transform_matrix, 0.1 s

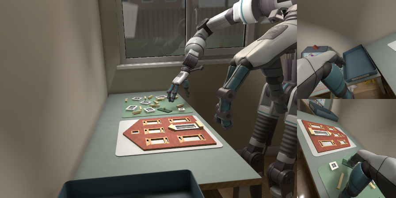R 414 -368 74, 0 1 -100, 95 30 0, 119, tips 21 -13 152, 30 130 153, 6 130 154. L 673 483 282, 0 0 -100, -100 0 0, 119, tips 21 13 152, 30 -130 154, 6 -130 154. Base. Camera 977 780 418, -28 -92 -26, -95 30 -5
right matrix: -0.297 0.955 0.000 0.414 0.955 0.297 0.006 -0.368 0.005 0.002 -1.000 0.074; gripper: 0.119; thumb: 0.021 -0.013 0.152; index: 0.030 0.130 0.153; middle: 0.006 0.130 0.154
left matrix: 0.001 -1.000 0.000 0.673 -1.000 -0.001 0.000 0.483 0.000 0.000 -1.000 0.282; gripper: 0.119; thumb: 0.021 0.013 0.152; index: 0.030 -0.130 0.154; middle: 0.006 -0.130 0.154
base: 0.000 0.000 0.000

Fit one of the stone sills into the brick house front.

right matrix: -0.181 0.983 0.002 0.413 0.983 0.181 0.005 -0.368 0.005 0.002 -1.000 0.073; gripper: 0.104; thumb: 0.021 -0.001 0.153; index: 0.030 0.121 0.155; middle: 0.006 0.120 0.154
left matrix: 0.001 -1.000 0.001 0.673 -1.000 -0.001 0.000 0.483 0.000 -0.001 -1.000 0.282
